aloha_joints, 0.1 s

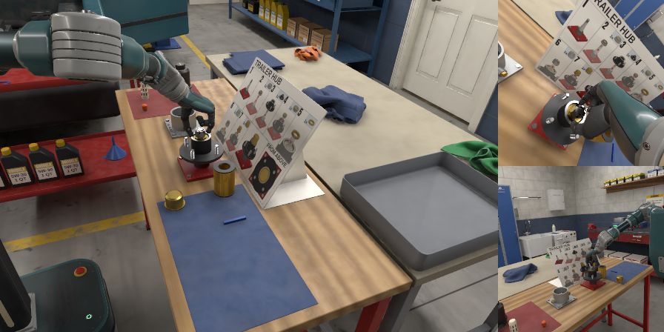R joints 105 50 -125 113 -131 53 -97, 556 -170 126, 0 -1 -100, 100 -3 0, 23, tips 15 20 124, 15 73 126, 6 43 74, -10 40 66, -21 39 59. Torso joints 711. Base. Camera 237 -1024 633, 41 71 -57, 88 -47 4
[1.839, 0.877, -2.187, 1.967, -2.286, 0.928, -1.696, 0.24, 0.015, 0.020, 0.124, 0.015, 0.073, 0.126, 0.006, 0.043, 0.074, -0.010, 0.040, 0.066, -0.021, 0.039, 0.059, 0.711, 0.000, 0.000, 0.000]

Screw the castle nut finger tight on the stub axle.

[1.854, 0.946, -2.210, 1.917, -2.137, 0.662, -2.153, 0.10, 0.015, 0.028, 0.125, 0.015, 0.065, 0.126, 0.006, 0.043, 0.074, -0.010, 0.040, 0.066, -0.021, 0.039, 0.059, 0.712, 0.000, 0.000, 0.000]
